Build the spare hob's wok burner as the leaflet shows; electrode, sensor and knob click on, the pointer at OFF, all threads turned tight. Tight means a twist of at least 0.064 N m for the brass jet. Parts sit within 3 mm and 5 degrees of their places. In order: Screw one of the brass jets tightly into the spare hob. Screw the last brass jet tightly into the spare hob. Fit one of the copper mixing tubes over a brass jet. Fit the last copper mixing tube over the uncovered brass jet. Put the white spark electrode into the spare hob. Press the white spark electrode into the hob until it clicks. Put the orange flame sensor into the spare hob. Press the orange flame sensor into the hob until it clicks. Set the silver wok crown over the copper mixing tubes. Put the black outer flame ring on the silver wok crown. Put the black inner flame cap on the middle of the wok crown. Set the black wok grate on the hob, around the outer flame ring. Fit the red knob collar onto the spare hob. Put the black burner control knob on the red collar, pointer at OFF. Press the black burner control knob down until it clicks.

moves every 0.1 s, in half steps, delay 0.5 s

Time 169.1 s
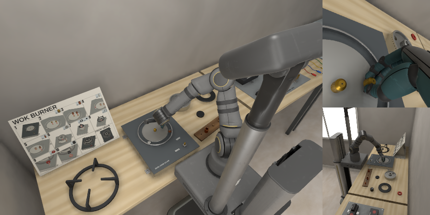C546 R501721432499600500527500596005t512529604i521547605m505547605e557623408

R502496501501640498500i497489496m500496498
R502496501500638500500
R502498501500634500500
R502498501500616500500e536522530
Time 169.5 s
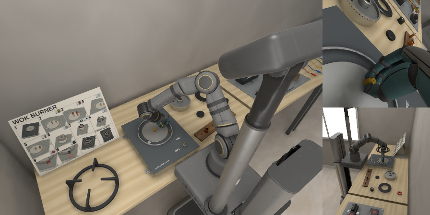C546 R501721432500600500589500546005t512529604i521547605m505546604e546633414

R502496501500592500500e545522532
R502496501500556500500
hold
hold
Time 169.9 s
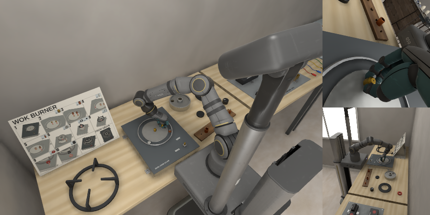C546 R501721432500600500594500466004t513529604i521548606m504545604e543640419

hold
Rt504517494m501498499
hold
Rt502509497i498494498m500499499
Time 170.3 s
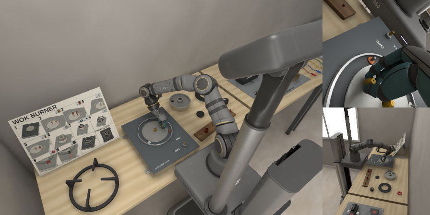C546 R501721432501600500560500420005t513529604i521547606m504545604e549644424

Rt499500500i500499500m499500500
Rt500499500i500501500m499501500
Rt500499500i500501500m500502500e506504505
R502498501499496502500t501499500i500502500m500502500
R504498502499492502500t501498500i500503500m500503500e509512509
R504498502499478502500t501492499i500509499m500510500e502510505
R502500501502460501500t500493500m501509501
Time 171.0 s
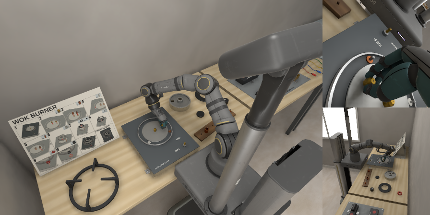C546 R501721432500600500557500418007t512528605i521548606m504546604e550644424

R500500500502432501500t500496500i499506500m501507501
R500500500502400501500
R500498500500378500500
R500498500500366500500
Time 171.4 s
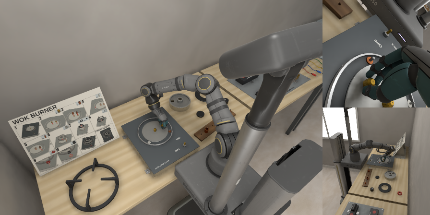C546 R501720432500600500560500420012t513525605i521551606m504549604e551645425

R502498501501362498500
R502498501503362499500
R500498500502362501500
R500498500500362500500
